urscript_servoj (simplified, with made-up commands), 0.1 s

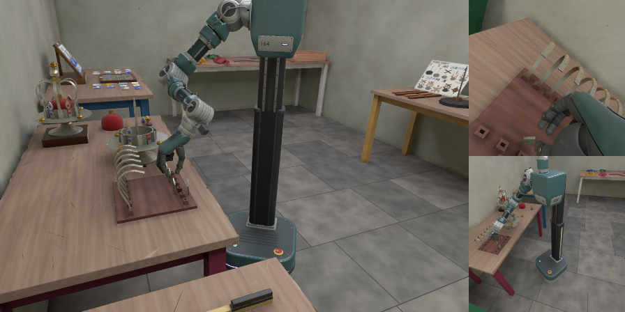R joints 23 41 -50 96 7 -88 99, 500 -269 828, 0 -1 -100, 56 -83 0, 15, tips 15 31 124, 24 62 125, 7 62 125, -10 40 66, -21 39 60. Torso joints 819. Base. Camera 1393 114 1308, -90 -17 -40, -20 98 3
servoj([0.4068, 0.7235, -0.8653, 1.6735, 0.1285, -1.5285, 1.7244])
rq_move(214)
set_thumb([0.015, 0.031, 0.124])
set_index([0.024, 0.062, 0.125])
set_middle([0.007, 0.062, 0.125])
set_ring([-0.010, 0.040, 0.066])
set_little([-0.021, 0.039, 0.060])
set_torso([0.819])
set_base([0.000, 0.000, 0.0000])

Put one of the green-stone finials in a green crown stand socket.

servoj([0.4024, 0.7265, -0.8653, 1.6746, 0.1262, -1.5185, 1.7262])
rq_move(215)
set_index([0.024, 0.061, 0.125])
set_little([-0.021, 0.039, 0.059])
set_base([0.000, 0.000, -0.0001])
